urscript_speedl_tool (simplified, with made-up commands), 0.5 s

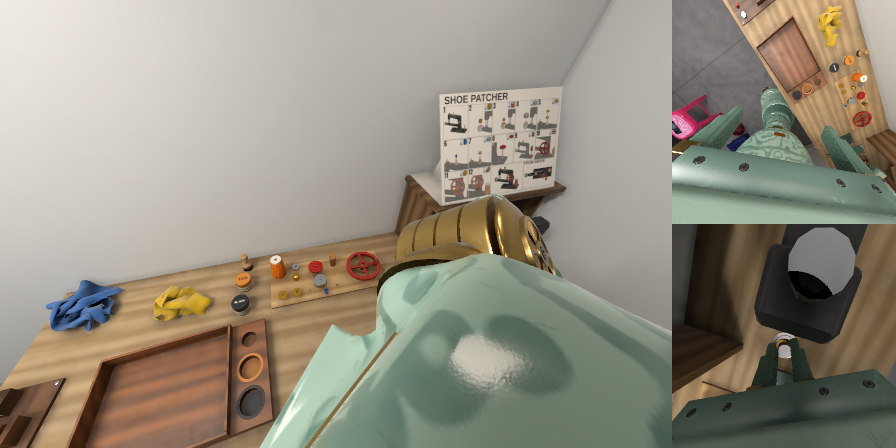R 405 539 463, 17 97 19, 70 2 -72, 18. L -336 81 66, 0 100 0, 50 0 87, 110. Base. Head -60 42. Camera 1448, 0 67 74, 100 0 0

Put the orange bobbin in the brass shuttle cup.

right: speedl(in_tool([-0.010, -0.007, 0.017, -0.02, 0.00, -0.01]), a=5)
right: rq_move(224)
left: speedl(in_tool([0.000, 0.000, 0.000, 0.00, 0.00, 0.00]), a=5)
left: rq_move(0)
set_base([0.000, 0.000, 0.000])
set_head([0.00, 0.00])
